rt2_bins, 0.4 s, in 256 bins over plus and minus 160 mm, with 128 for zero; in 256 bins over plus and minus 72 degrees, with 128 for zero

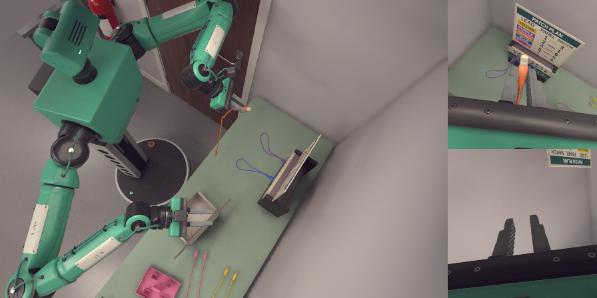R 580 -326 578, 91 28 -32, -29 96 0, 23. L 586 66 615, 76 7 -65, 8 -100 0, 12. Base. Camera 616 -400 1396, -6 35 -93, 96 27 4

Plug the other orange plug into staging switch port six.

0 143 149 128 128 128 128 202 131 123 103 128 128 128 255 128 128 128
